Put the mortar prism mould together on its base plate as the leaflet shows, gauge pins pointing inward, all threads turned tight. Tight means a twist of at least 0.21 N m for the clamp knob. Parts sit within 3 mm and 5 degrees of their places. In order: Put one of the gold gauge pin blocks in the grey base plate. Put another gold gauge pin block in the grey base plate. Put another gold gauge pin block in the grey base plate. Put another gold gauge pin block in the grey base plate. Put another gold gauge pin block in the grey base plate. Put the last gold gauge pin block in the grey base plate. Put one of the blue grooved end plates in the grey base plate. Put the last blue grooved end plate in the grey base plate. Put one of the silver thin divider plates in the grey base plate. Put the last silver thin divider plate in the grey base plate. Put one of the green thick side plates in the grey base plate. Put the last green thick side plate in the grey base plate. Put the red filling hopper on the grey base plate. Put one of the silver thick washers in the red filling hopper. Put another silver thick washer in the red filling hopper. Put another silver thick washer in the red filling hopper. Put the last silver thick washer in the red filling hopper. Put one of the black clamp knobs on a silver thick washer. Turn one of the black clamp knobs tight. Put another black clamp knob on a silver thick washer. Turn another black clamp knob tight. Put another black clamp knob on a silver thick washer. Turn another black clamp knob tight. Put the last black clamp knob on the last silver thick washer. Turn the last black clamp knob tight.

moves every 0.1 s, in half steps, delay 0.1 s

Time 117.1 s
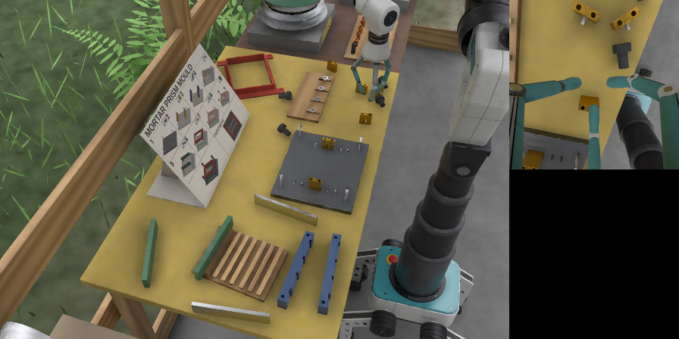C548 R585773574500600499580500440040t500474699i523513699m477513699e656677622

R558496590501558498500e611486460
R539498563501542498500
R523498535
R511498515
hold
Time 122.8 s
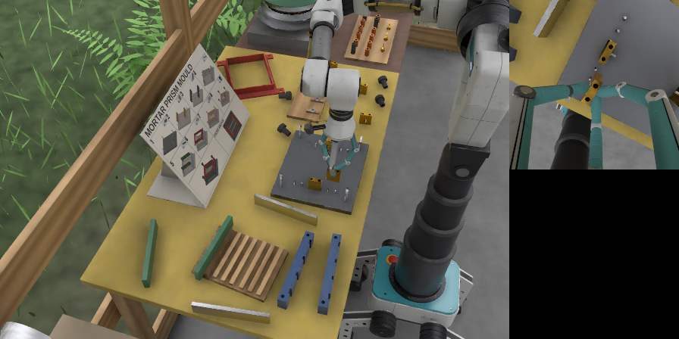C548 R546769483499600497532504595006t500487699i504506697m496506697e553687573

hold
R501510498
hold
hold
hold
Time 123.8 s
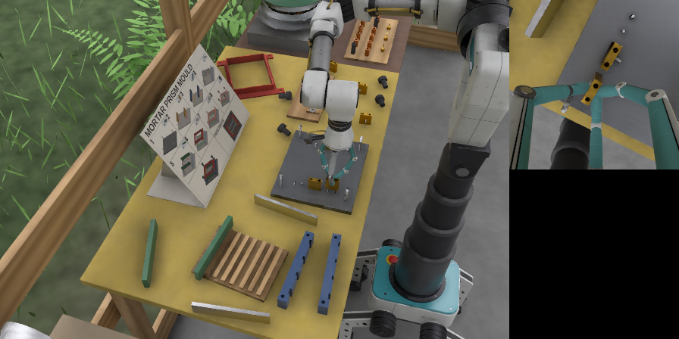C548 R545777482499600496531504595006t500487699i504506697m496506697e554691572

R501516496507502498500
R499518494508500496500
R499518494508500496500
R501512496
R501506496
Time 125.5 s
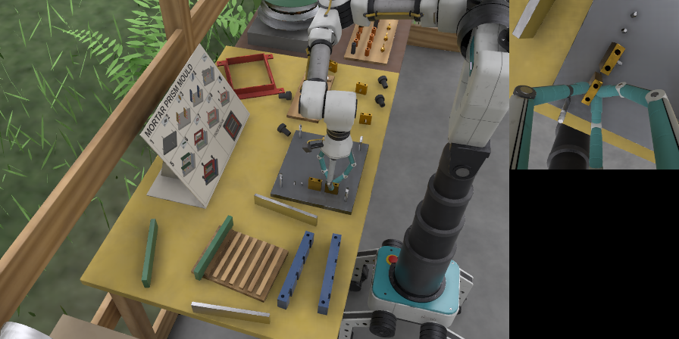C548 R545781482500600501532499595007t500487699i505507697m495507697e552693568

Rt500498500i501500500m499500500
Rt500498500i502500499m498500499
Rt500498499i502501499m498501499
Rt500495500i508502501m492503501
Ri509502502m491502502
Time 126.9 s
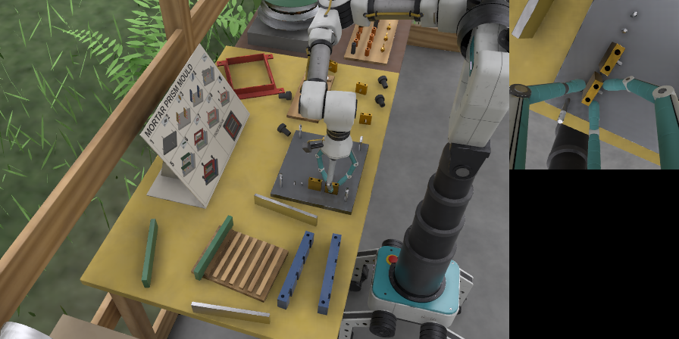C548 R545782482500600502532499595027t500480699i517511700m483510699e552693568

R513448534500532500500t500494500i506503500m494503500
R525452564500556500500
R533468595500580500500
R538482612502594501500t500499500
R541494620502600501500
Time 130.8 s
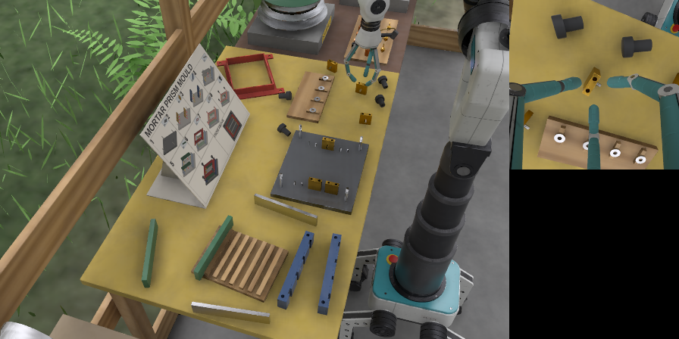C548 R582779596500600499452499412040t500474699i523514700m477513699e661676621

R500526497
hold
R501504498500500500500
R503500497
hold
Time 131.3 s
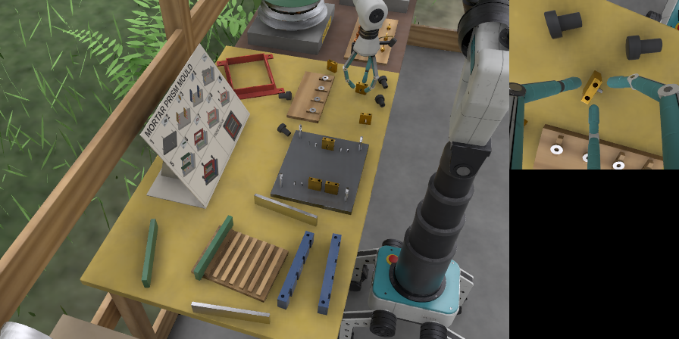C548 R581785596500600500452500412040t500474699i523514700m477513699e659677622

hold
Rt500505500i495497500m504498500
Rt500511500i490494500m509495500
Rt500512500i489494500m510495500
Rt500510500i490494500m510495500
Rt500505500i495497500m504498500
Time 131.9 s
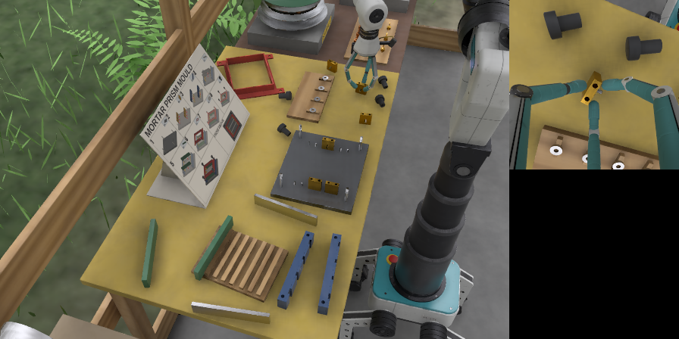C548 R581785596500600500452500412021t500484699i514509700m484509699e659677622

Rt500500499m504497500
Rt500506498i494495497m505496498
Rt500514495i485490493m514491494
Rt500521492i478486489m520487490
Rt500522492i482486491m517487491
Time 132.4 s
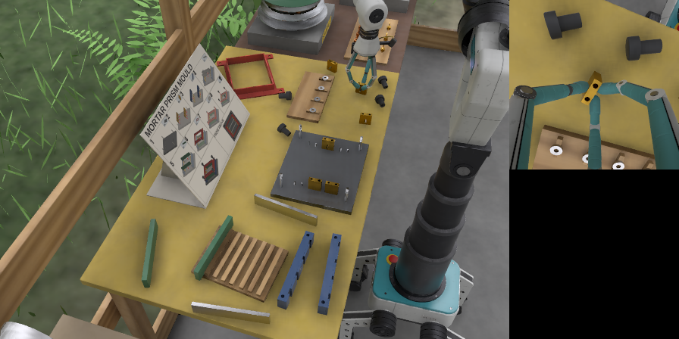C548 R581785596500600500452500412009t500486699i506506698m493507698e659677622

Rt500522492i485485492m514486492
Rt500520492i486484492
R500484497i487484492m514485492
R500466497i487483492
R496436492500494500500
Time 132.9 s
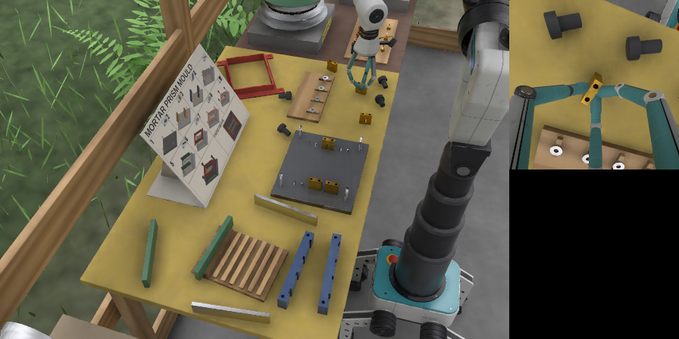C548 R581785596500600500452500412006t500487699i504506698m495506697e659677621

R493406481500486500500i488483492m513485492
R479402457500464500500
R462424427500438500500i488482493m512484493
R447456401500414500500
R435480387500400500500
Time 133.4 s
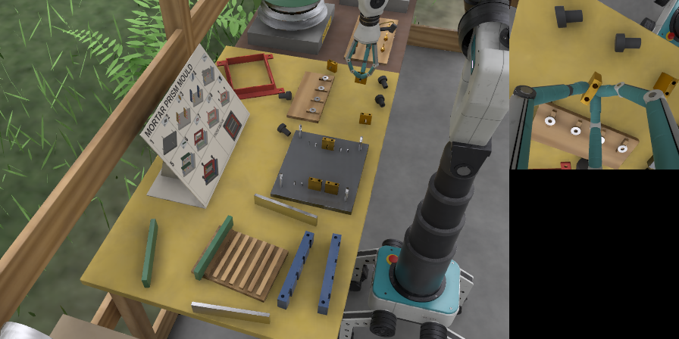C548 R578770591500600500467500405006t500486699i504505698m495505697e658676622

R435492381499394502500t500522492i490483493m511485493e375520510
R434496378499394502500
R436496380499394502500
R436496380499394502500
R436496380499394502500t500523492i491482493m510484494
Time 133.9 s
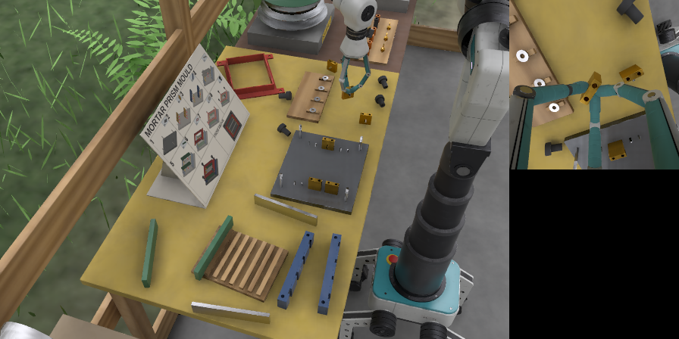C548 R565767567500600499540500408005t500485699i504505698m495505697e631681624

R435496381497394503500e363512467
R435496381497394503500
R436496380497394503500
R436498380499394504500i492482493m509484493
R436498380499394504500
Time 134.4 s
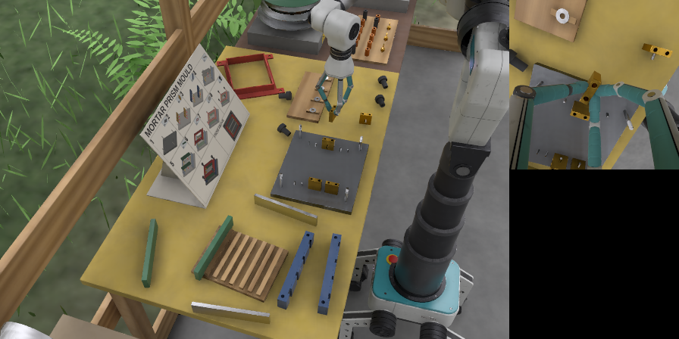C548 R551767542500600498592499462005t500485699i504504698m495504698e600684616

R436496380499394504500t500524491i493482494m508484494
R436496380499394504500e387500420
R436496380499394504500
R435498381499394504500
R436498382498394506500m507483494
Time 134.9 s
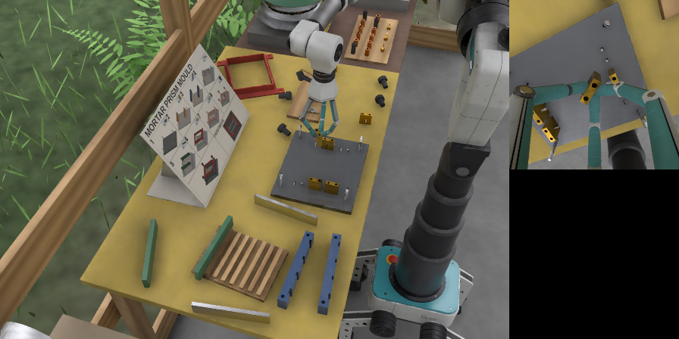C548 R537767518500600497593501537005t500485699i504504698m495504698e574685599

R438498384499396507500
R443504393499404507500
R452518408499418504500
R465532432500440503500
R481542461500464503500
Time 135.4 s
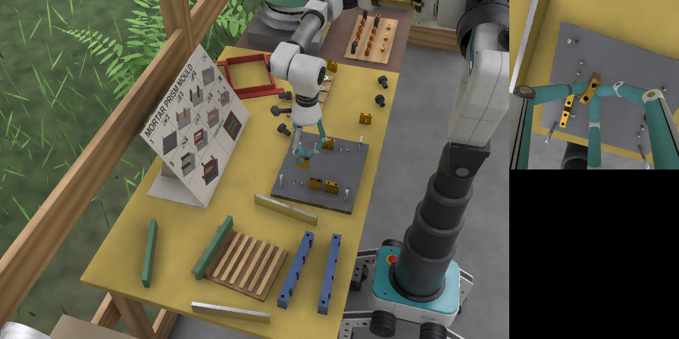C548 R524769495499600496546504588005t500485699i504504698m495504698e557686580

R493538481500482503500
hold
R501508496499498502500
hold
hold
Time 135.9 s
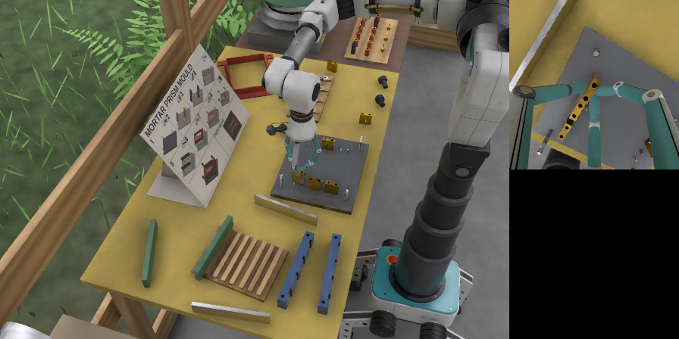C548 R521775490499600496531504595005t500485699i504504698m495504698e555690575

hold
R501502498
R503506500503498500500
R502510501
R503512500503496500500t500525490i494483494
R501514498504498498500
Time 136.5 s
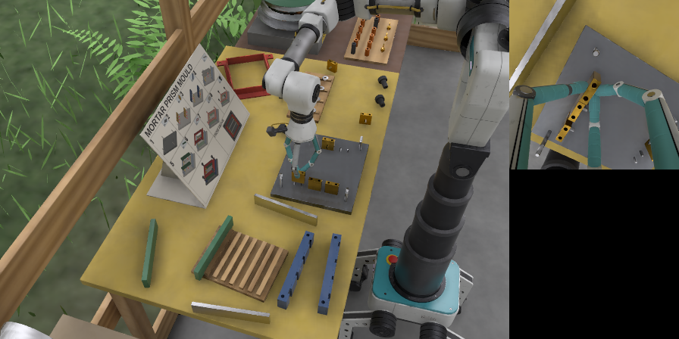C548 R522776490499600497531504595005t500485699i504504698m495504698e555690574

R501516496507498498500
R499518494508500499500
R499518494508500499500
R501512496507500498500
hold
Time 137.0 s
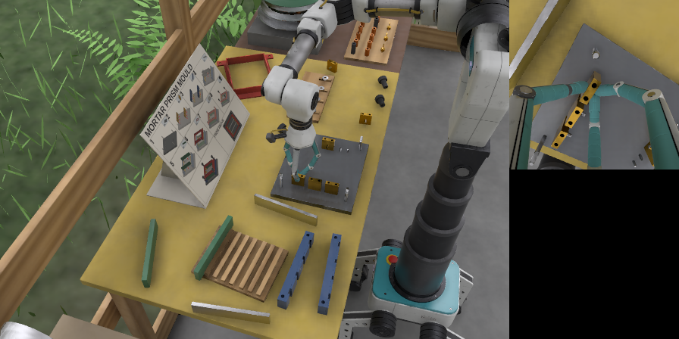C548 R521780490500600501530499595005t500485699i504504698m495504698e553692571

hold
hold
R501500498t500519493i494490496m507490496
Rt500507498i498496499m502496499
Rt500499500i501500500m499500500
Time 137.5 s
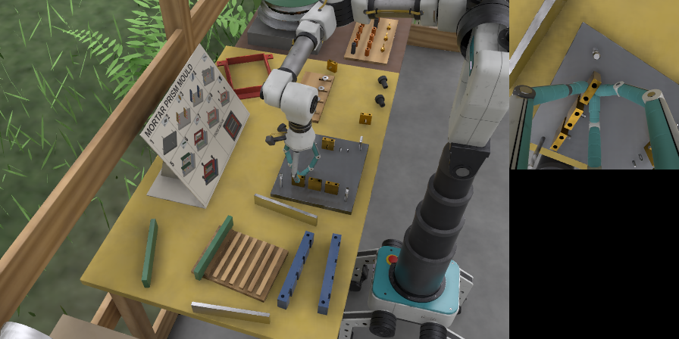C548 R522781490501600503530497596006t500485699i504504698m495504698e552692570

Rt500498500i501500500m499500500
Rt500498500i502500500m498500500
Rt500498500i502500500m498500500
Rt500495500i508503500m493503500
Rt500495500i512505501m489505501
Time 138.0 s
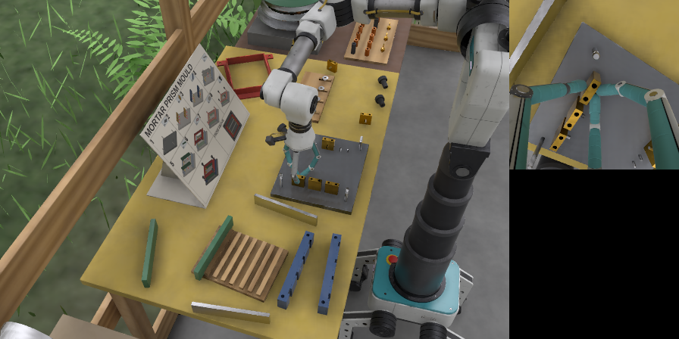C548 R522781490501600503530497596012t500481700i507506698m492506698e552692570

Rt500498500m492504501
Rt500502500i505502501
hold
hold
hold
R504480498
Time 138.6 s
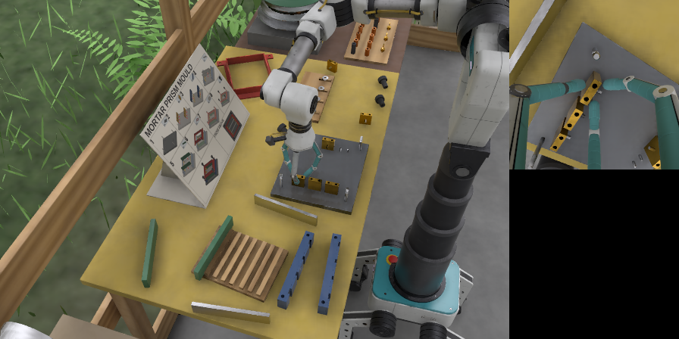C548 R522781490501600503530497596027t500480700i518510700m483510699e552692570

R509462505t500497500i502501500m497502501
R528448529t500494500i505503500m494503501
R554450557500498500500
R576466587500496500500
R592480602497496500500e578478613
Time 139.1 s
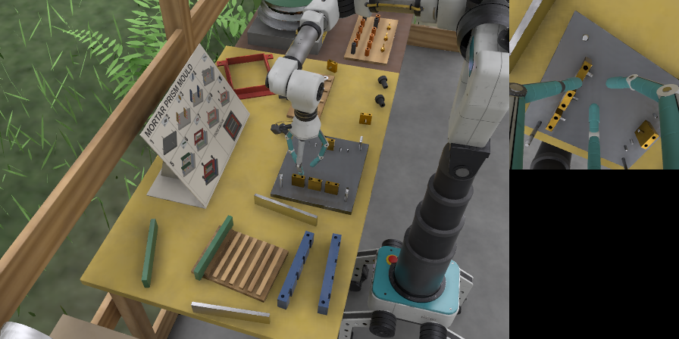C548 R527774496500600502529498596039t500474700i522513700m478513700e555688575

R600494611498496499500
R603498614498496499500
R603498614
R604498612501496498500
R604498612501496498500
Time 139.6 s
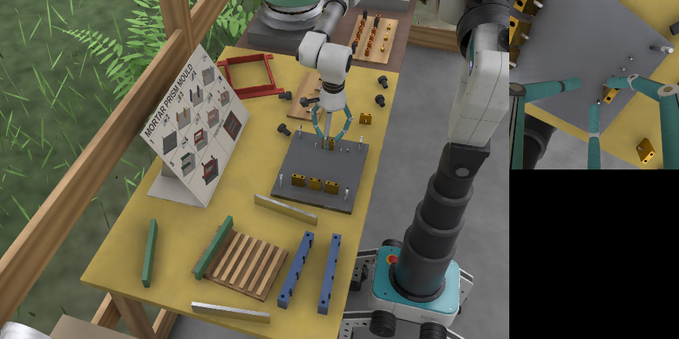C548 R547773520500600501526499596039t500474700i523513700m477513700e574685599

R604498612501496498500
R604498612498496499500e674482584
R603498611498496499500e687476575
R598498607500496500500
R589498597500496500500
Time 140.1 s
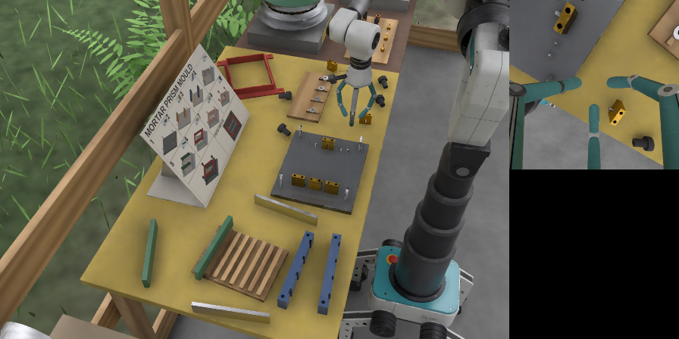C548 R568773544500600500523500597039t500474700i523513700m477513700e606681618

R573498576501496498500
R552498553
R530498530
hold
hold
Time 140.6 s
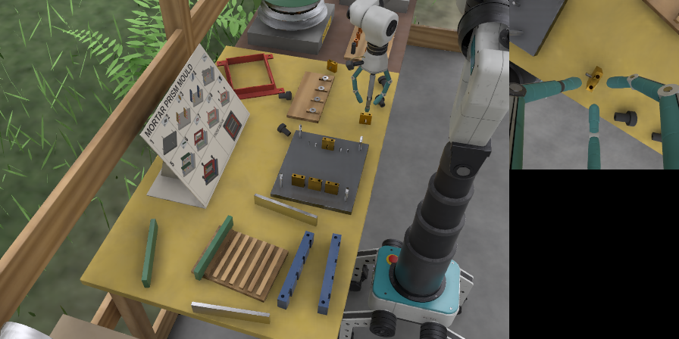C548 R580773558500600500521500598039t500474700i523513700m477513700e634679624

hold
hold
R501514498
R501530498
R501544498
R501550498
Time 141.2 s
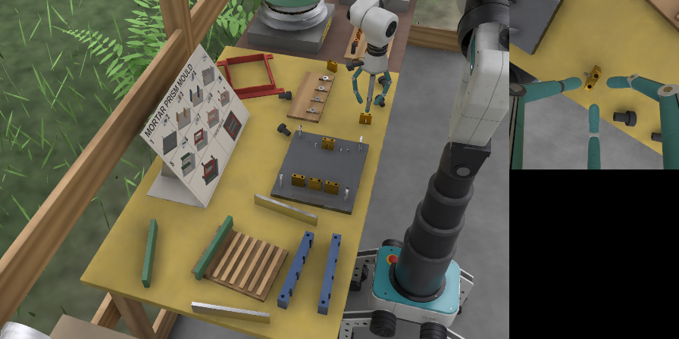C548 R580775559500600500521500598039t500474700i523513700m477513700e635680624

R501550498
R501544498
R501530498
hold
hold
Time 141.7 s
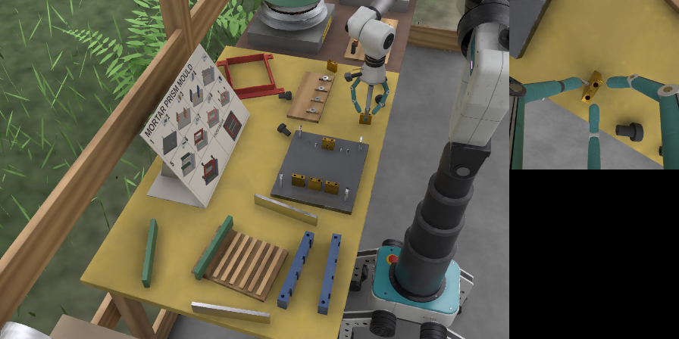C548 R580785559500600500521500598039t500474700i523513700m477513700e632683623

hold
hold
Rt500506500i495497500m506497500
Rt500511500i490494500m511494500
Rt500512500i490494500m511493500
Rt500502500i499499500m502499499
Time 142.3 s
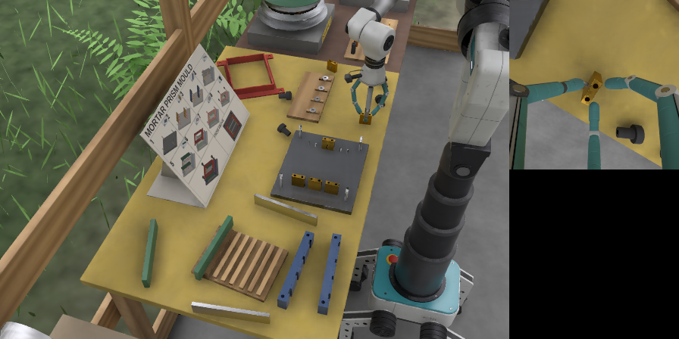C548 R580785559500600500521500598028t500480700i518511700m483510700e632683623

Rt500506498i493496497m508495497
Rt500513495i485491493m516491493
Rt500520492i476486489m524485489
Rt500520493i483487493m517486492
Rt500520493i488488495m512486494
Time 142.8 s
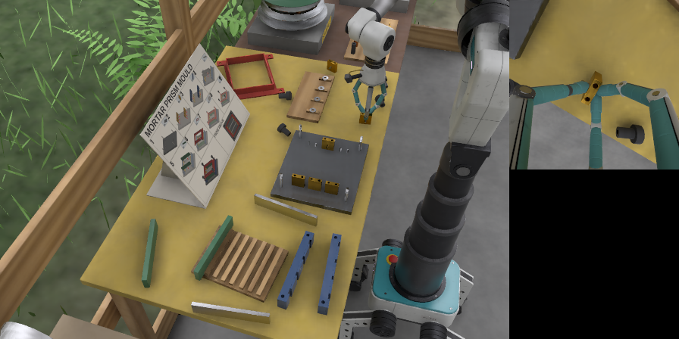C548 R580785559500600500521500598006t500486698i505506696m496506697e632683623

Rt500519493i489487495
R500488497m512485493
R500470497
R495442488500502500500i490486494m511484493
R486416473e493476502
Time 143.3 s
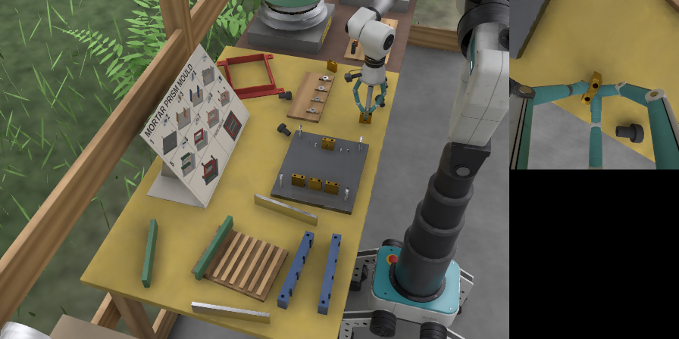C548 R580784559500600500521500598006t500486698i505505697m496506697e633683624

R468416442497504500500i491485494m510483493e447478498
R447440410497508500500e388488488
R431468383497510500500e343502474
R422486368496510502500i492486494m509483493
R425496371496510502500
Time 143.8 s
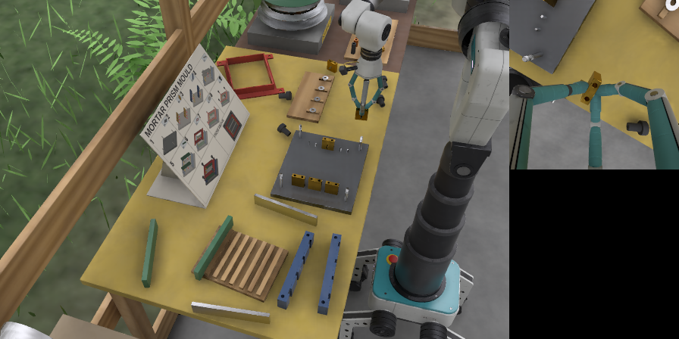C548 R573771547500600499525501597006t500485699i505505697m496505697e616680621

R435504381496508502500i493486495m508483494
R448514405496506502500
R467526436496504502500i494486495m507482493
R484528466
R496518486499502502500
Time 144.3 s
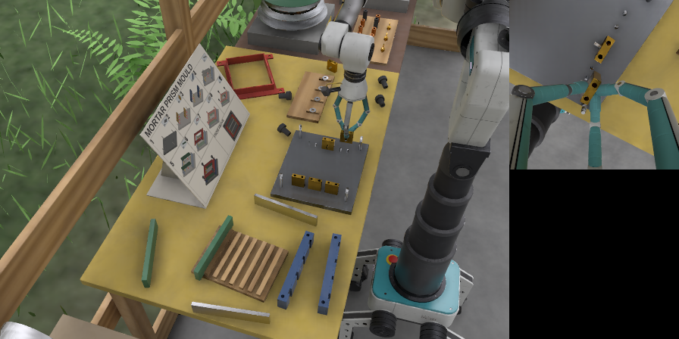C548 R559773524499600497530503595006t500485699i505504697m496504697e587685609

Rt500521492i495486496m506482494
R500500497
hold
Rt500522492i496485496m505483494
hold
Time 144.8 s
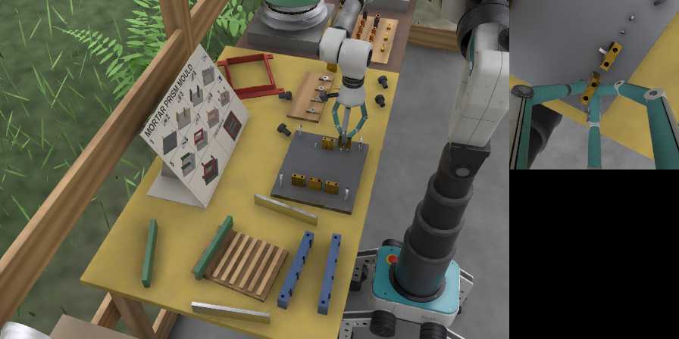C548 R559776523499600496531504595006t500484699i505503697m496503697e586687608

R501502498
R503506500502500501500
R503508500503502503500
R503510500
R503514500499502504500
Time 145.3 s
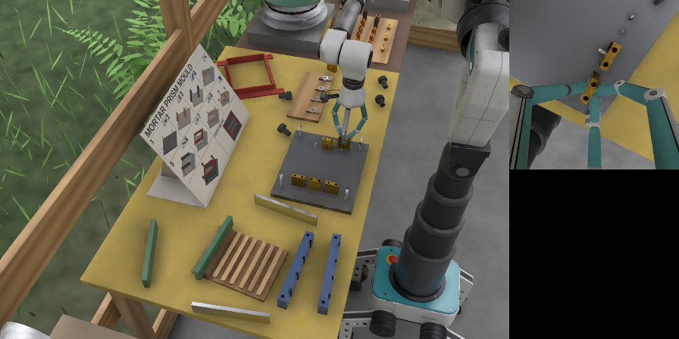C548 R559777523498600497531504595006t500484699i506503697m496503697e586687608

R504518501495500503500e524502512
R504520501492500504500
R503520503493500502500
R503520500494500501500
R502516501497500500500i496486496m504484496
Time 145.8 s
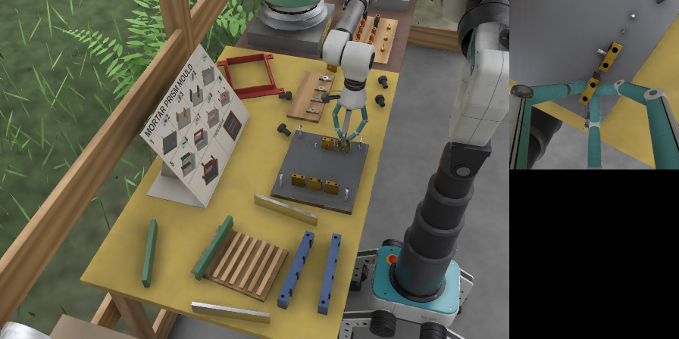C548 R559780523496600493532508594006t500483699i506503697m496503696e589688610

hold
hold
hold
R503504503500500500500
R505494504496500502500
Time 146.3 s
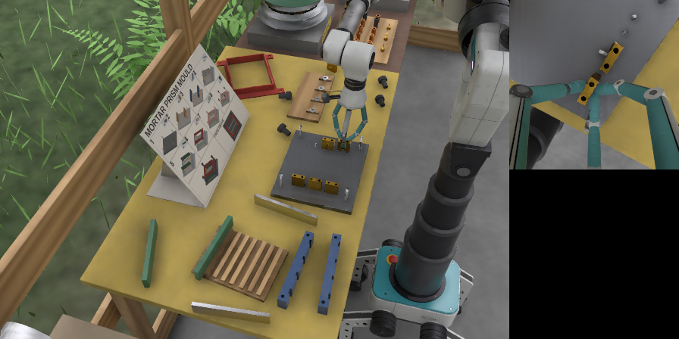C548 R559780523495599491532510594006t500483699i506502697m496503696e591688611

R505486504493502502500
R503482503493502502500
R503482500t500524491
hold
hold
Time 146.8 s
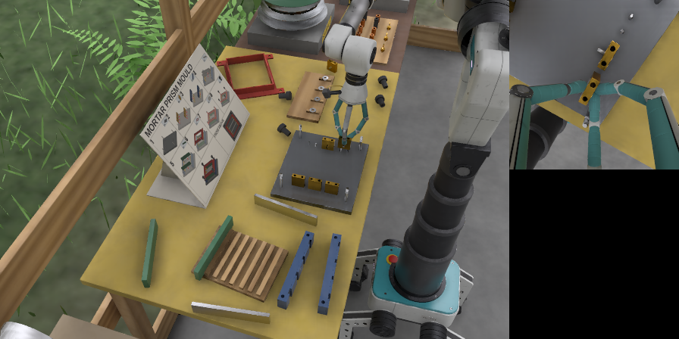C548 R559778524494599487532514594006t500483699i506503697m496503697e595687613

R501496496
hold
hold
R501498496503500500500
R499500494506500499500
R499502494508500499500
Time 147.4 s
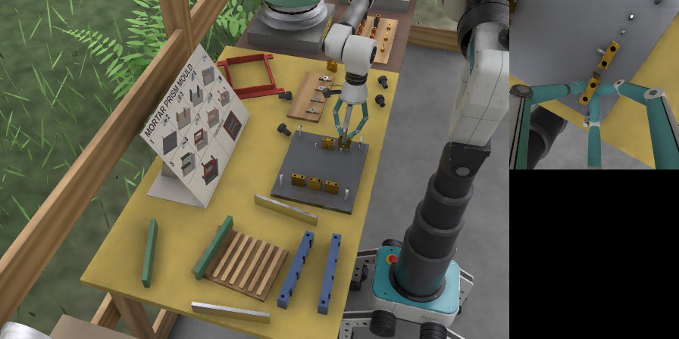C548 R559777524494599488532514594006t500484698i506503697m496503697e595687613

R499504492510500498500
R501508493
R501512496
R503510497
hold
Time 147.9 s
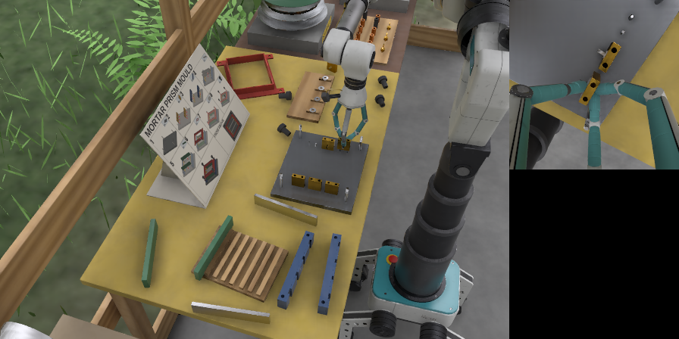C548 R559779523495600493532508594006t500484698i506503697m496503697e590688610

hold
R503490497
R503480497503502500500
R503478497
hold
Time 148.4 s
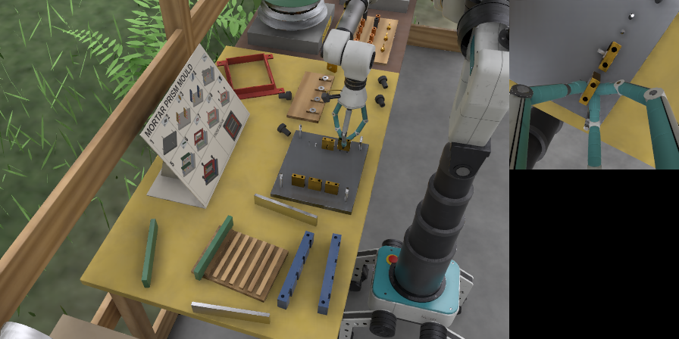C548 R559779523495600493533508594006t500484698i506503697m496503697e590688610

hold
hold
hold
R501500498
R501502498
R502504501
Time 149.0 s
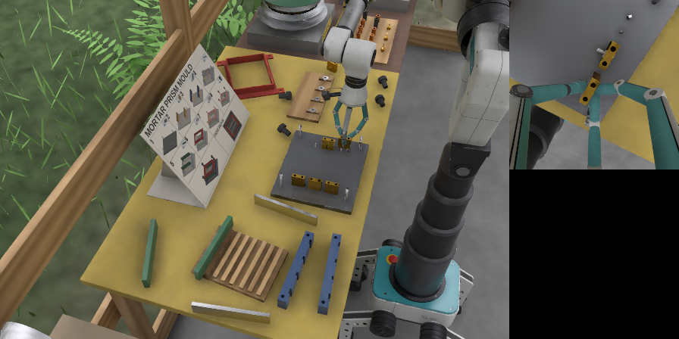C548 R559777523495600494533507594006t500484698i506503697m496503697e589687610

R502506501t500524491m503484495
R501510498
R503514497
hold
hold
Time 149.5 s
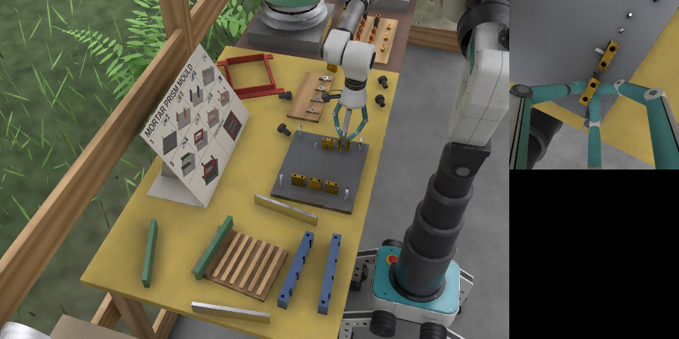C548 R559780524495600494533507594006t500484698i506503697m496503697e590688610

R501500498500498500500
hold
hold
hold
R501506498496500502500
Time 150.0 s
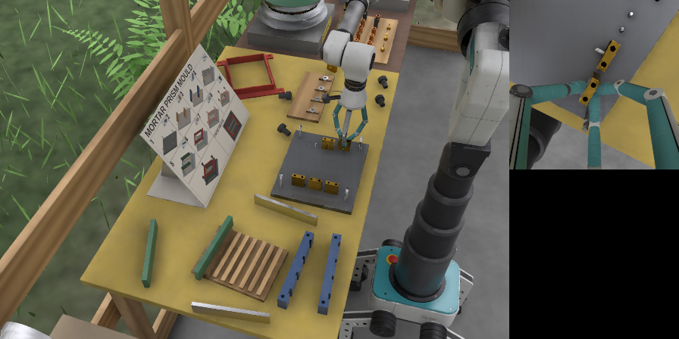C548 R559780524495600494532508594006t500484698i506503697m496503697e590688610

R502512501492502504500
R502512501
R503506500
hold
hold
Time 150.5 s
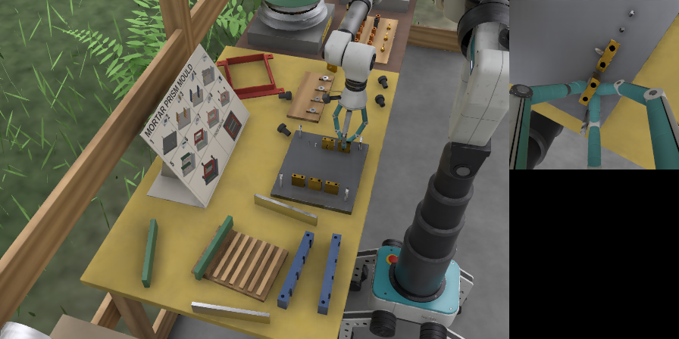C548 R559782524494599490533511594006t500484698i506503697m496503697e593690612

hold
Rt500518494i495491497m505492497
Rt500506498i499496499m501496499
Rt500499500i501500500m499500500
Rt500498500i501500500m498500500
Rt500499500i502501500m498501500
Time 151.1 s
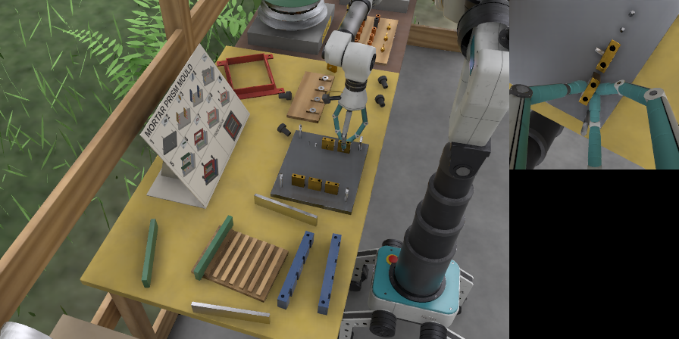C548 R559782524494599490533512594008t500482699i507504697m496504697e593690612

Rt500499500i502501500m498501500
Rt500498500i503501500m497501500
Rt500497500
Rt500498500i502501500m498501500
Ri506504501m493504501
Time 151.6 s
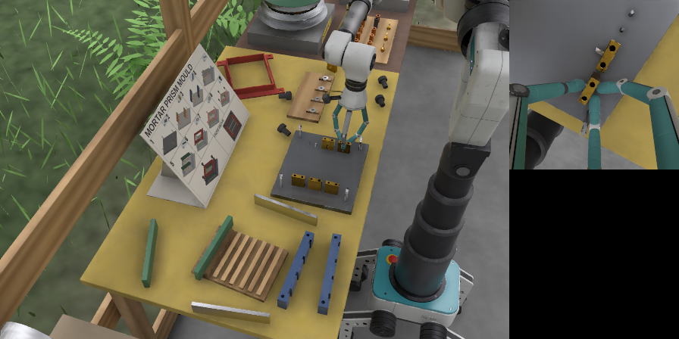C548 R559782524494599490533511594015t500479699i510505698m492505697e593690612

Rt500501500i506504501m492504501
Rt500502501i505504502m493503502
Ri503502501
Rm498501501
hold
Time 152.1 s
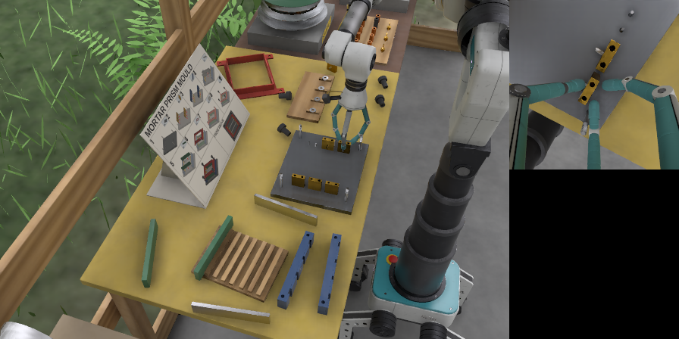C548 R559782524494599490533512594027t500480700i517510699m483510700e593690612

hold
R501478498
R502456501
R501426524500502500500
R502414554501504498500t500498500i502501500m498501500e567444538
R502430595503510497500t500494500i506503500m495503500
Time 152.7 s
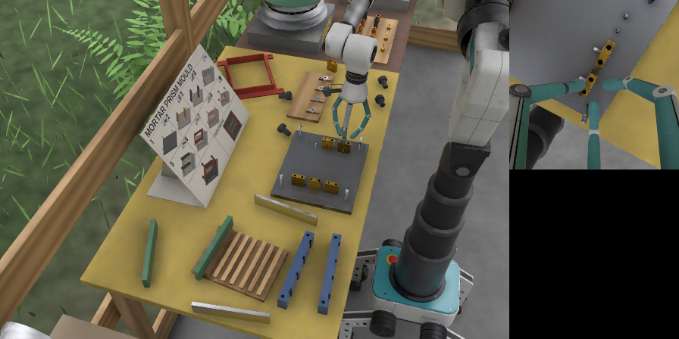C548 R559775526494599490534511593028t500480700i517510699m482510700e595687613

R504460628504512495500i505503500
R506484650504516495500
R505496660504516495500
R504498662504516495500
R504498662505516497500
